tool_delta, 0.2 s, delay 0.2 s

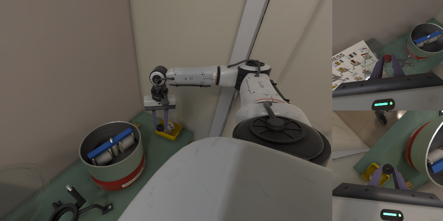R -28 456 478, -1 100 0, -99 -1 -12, 37. L -366 281 81, -33 80 50, 83 0 55, 28. Base. Camera 599, 0 60 80, 100 0 0

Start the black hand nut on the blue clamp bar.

R514531419501500444463 L500500499500500500472 B500500500
